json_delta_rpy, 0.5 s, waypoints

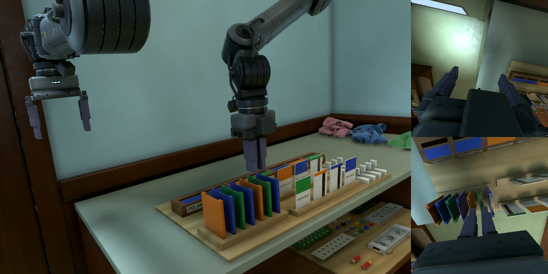R 256 -69 141, 0 0 -100, 0 -100 0, 15. L 526 277 260, 0 0 -100, 0 -100 0, 94. Base. Camera -225 380 349, 82 -54 -20, -56 -82 -9

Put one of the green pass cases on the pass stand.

{"right": {"position": {"x": -1.0, "y": -0.8, "z": -45.4}, "rotation": {"roll": 0.0, "pitch": 0.1, "yaw": 0.0}}, "left": {"position": {"x": -0.4, "y": -0.2, "z": -0.2}}, "base": {"forward": -0.2, "left": -0.2, "turn_left": 0.0}}
